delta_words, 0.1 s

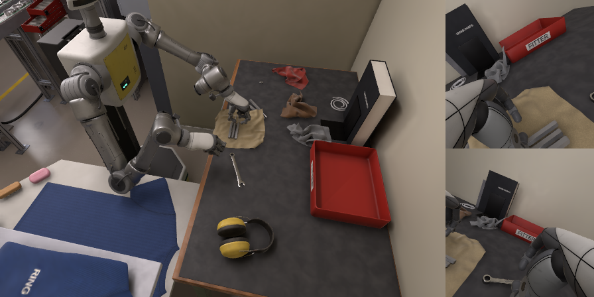R -33 798 626, 36 91 19, 93 -33 -19, 8, tips 17 34 123, 18 69 124, 7 47 80, -11 44 71. L 64 846 822, -3 99 -14, -97 1 24, 9, tips 17 -33 123, 18 -68 124, 7 -47 80, -11 -44 71. Base. Camera 1820, -1 78 62, 100 1 0

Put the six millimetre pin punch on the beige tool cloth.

R right 0 open 1t500500500i500500500m500501500r500500500 L right 5 up 6 away 9 tipaway 1 cw 8 tipright 1 close 1t500500500i500499500m500500500r500500499 B500500500
